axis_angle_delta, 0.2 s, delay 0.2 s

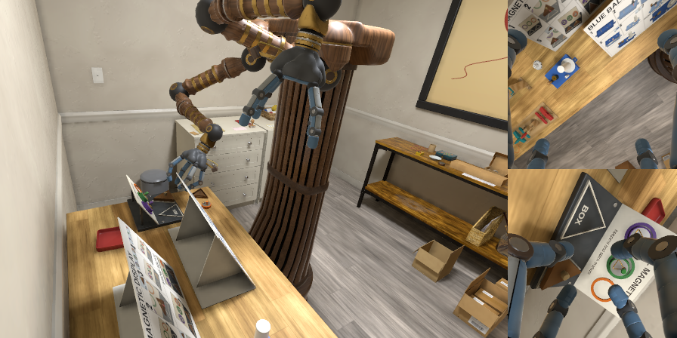R 537 -82 132, 62 8 -78, 76 -30 58, 70, tips 0 -45 179, 45 0 179, 0 45 178, -45 0 179. L 490 505 582, 21 -1 -98, 0 -100 1, 195, tips 0 110 179, 110 0 179, 0 -110 179, -110 0 179. Base. Camera 930 1010 772, -54 -73 -43, -83 55 10

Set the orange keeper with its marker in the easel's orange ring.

right position: -5.0 1.6 -0.1; rotation: -0.41 0.53 0.74 26.5; thumb: 0.0 0.0 0.0; index: 0.0 0.0 0.0; middle: 0.0 0.0 0.0; ring: 0.0 0.0 0.0
left position: 0.0 0.0 0.0; rotation: -0.90 -0.43 -0.04 0.1
base: 0.0 0.0 0.0
